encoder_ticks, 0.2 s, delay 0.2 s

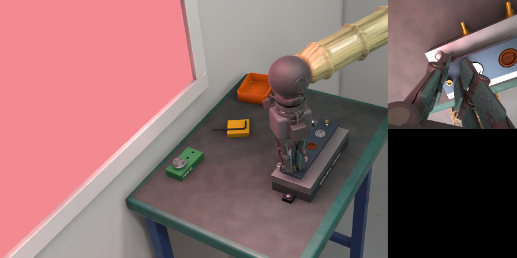R joints 114 20 78 97 113 85 -78, 695 83 890, 0 0 -100, -47 -88 0, 18. Torso joints 403. Camera 120 808 1746, 61 -48 -62, -69 -71 -13
3350,2277,2941,3154,3329,3013,1156,18,403

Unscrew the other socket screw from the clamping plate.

3404,2277,2880,3174,3372,2966,1689,18,402
